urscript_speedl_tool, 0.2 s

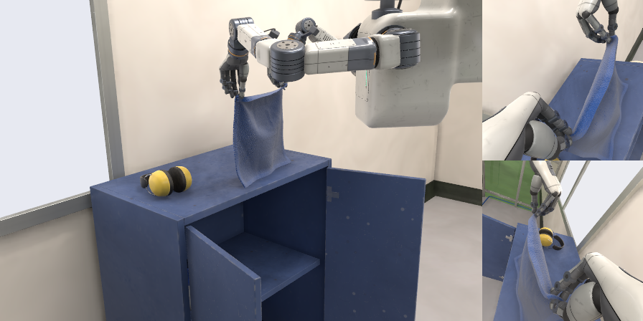R 127 238 1726, -2 98 -18, -94 -7 -33, 2, tips 17 30 124, 25 46 124, 5 48 126, -13 47 122, -28 48 110. L -8 236 1521, 5 100 1, 31 0 -95, 0, tips 14 -37 125, 20 -50 126, 4 -50 126, -12 -47 122, -28 -48 110. Camera 1435, -1 28 96, 100 3 0

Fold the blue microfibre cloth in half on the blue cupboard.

speedl(in_tool([-0.100, 0.065, 0.048, -0.06, -0.07, 0.01]), a=5) # right
rq_move(255) # right
set_thumb([0.000, 0.000, 0.000]) # right
set_index([0.000, 0.000, 0.000]) # right
set_middle([0.000, 0.000, 0.000]) # right
set_ring([0.000, 0.000, 0.000]) # right
set_little([0.000, 0.000, 0.000]) # right
speedl(in_tool([-0.075, -0.085, 0.052, 0.12, -0.07, -0.11]), a=5) # left
rq_move(255) # left
set_thumb([0.000, 0.000, 0.000]) # left
set_index([0.000, 0.000, 0.000]) # left
set_middle([0.000, 0.000, 0.000]) # left
set_ring([0.000, 0.000, 0.000]) # left
set_little([0.000, 0.000, 0.000]) # left
